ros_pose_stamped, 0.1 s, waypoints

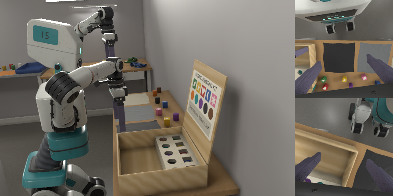R 279 -247 178, 0 0 -100, 0 100 0, 128. L 304 26 380, 0 0 -100, 0 100 0, 128. Base. Camera 129 -1275 642, 25 91 -33, 96 -28 -5
right_pose: {position: {x: 0.2794, y: -0.2471, z: 0.1778}, orientation: {x: 0.000, y: -1.000, z: 0.000, w: 0.001}}
right_gripper: {position: 0.1280}
left_pose: {position: {x: 0.3042, y: 0.0264, z: 0.3797}, orientation: {x: -0.001, y: 1.000, z: -0.001, w: 0.000}}
left_gripper: {position: 0.1280}
base: {forward: 0.0000, left: 0.0000, turn_left: 0.000}

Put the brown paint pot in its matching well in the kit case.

right_pose: {position: {x: 0.2794, y: -0.2470, z: 0.1779}, orientation: {x: 0.000, y: -1.000, z: 0.000, w: 0.000}}
left_pose: {position: {x: 0.3041, y: 0.0258, z: 0.3798}, orientation: {x: 0.000, y: 1.000, z: -0.001, w: 0.000}}
base: {forward: 0.0000, left: 0.0000, turn_left: 0.103}
